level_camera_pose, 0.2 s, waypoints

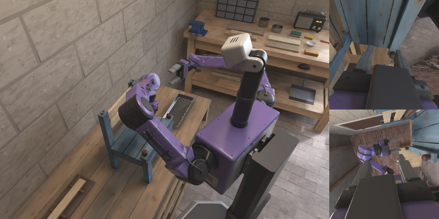R 37 786 1077, -64 0 -77, 0 100 0, 66. L -94 865 811, -14 94 -30, 91 0 -42, 53. Base. Camera 1196, 0 69 72, 100 0 0
R509697519436500423500600500066 L476716453486594470591500458053 B500500500

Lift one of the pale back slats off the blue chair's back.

R509696519435500424500600500066 L467702455485594468591500458053
